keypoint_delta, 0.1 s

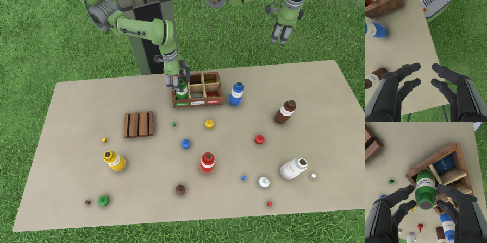R -45 706 566, 20 97 -10, 45 0 89, 45, tips 19 -31 146, 18 30 147, -18 30 147, -18 -30 146. L 373 620 721, -1 100 0, 31 1 95, 22, tips 19 19 146, 18 -19 147, -18 -19 146, -18 19 147. Base. Camera 1595, -5 88 47, 100 5 0

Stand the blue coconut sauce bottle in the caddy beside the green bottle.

R499469500498500496502500504t500499500i500501500m500502500r500499500 L500500501501500503498500495t500500500i500499500m500500500r500501500 B500500500
